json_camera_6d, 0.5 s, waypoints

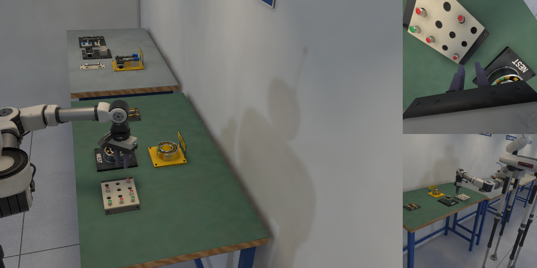R -297 111 1453, -6 84 54, -92 -25 29, 24. Base. Camera 955, 6 -85 -53
{"arm": {"position": [-0.297, 0.111, 1.453], "rotation": [-0.377, 0.478, -0.794, -0.924, -0.252, 0.287], "gripper": 0.024}, "base": [0.000, 0.000, 0.000]}

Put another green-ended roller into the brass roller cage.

{"arm": {"position": [-0.248, 0.180, 1.361], "rotation": [-0.377, 0.474, -0.796, -0.924, -0.246, 0.291], "gripper": 0.024}, "base": [-0.001, 0.000, 0.000]}
